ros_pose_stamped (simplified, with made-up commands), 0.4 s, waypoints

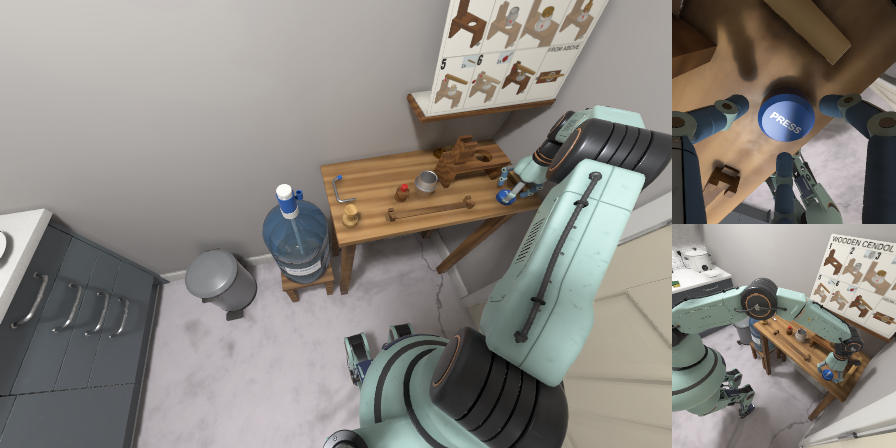R 418 -497 36, -1 0 -100, -99 -12 1, 71, tips 0 -44 146, 38 22 146, -37 22 146. Base. Camera 40 196 685, 50 -10 -86, -20 -98 0
pose: {position: {x: 0.4178, y: -0.4973, z: 0.0359}, orientation: {x: 0.749, y: -0.662, z: -0.004, w: 0.001}}
gripper: {position: 0.0712}
thumb: {thumb_x: 0.0000, thumb_y: -0.0436, thumb_z: 0.1463}
index: {index_x: 0.0376, index_y: 0.0220, index_z: 0.1463}
middle: {middle_x: -0.0375, middle_y: 0.0223, middle_z: 0.1460}
base: {forward: 0.0000, left: 0.0000, turn_left: 0.000}

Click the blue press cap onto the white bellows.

pose: {position: {x: 0.4179, y: -0.4974, z: 0.0247}, orientation: {x: 0.749, y: -0.662, z: -0.004, w: 0.001}}
gripper: {position: 0.0715}
index: {index_x: 0.0378, index_y: 0.0222, index_z: 0.1463}
middle: {middle_x: -0.0377, middle_y: 0.0225, middle_z: 0.1460}
base: {forward: -0.0002, left: 0.0001, turn_left: 0.000}
